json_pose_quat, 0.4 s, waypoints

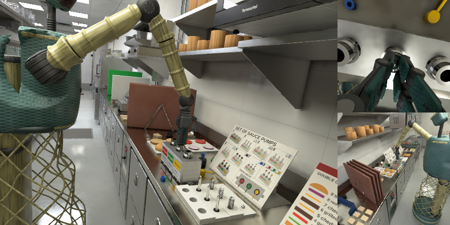R 746 -241 169, 0 1 -100, -3 -100 -1, 11. Base. Camera 294 -1322 544, 31 93 -19, 95 -29 11
{"arm": {"position": [0.746, -0.241, 0.169], "rotation": [0.004, -1.000, 0.016, 0.000], "gripper": 0.011}, "base": [0.000, 0.000, 0.000]}

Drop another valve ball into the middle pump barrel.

{"arm": {"position": [0.745, -0.241, 0.167], "rotation": [0.003, -1.000, 0.016, 0.000], "gripper": 0.026}}
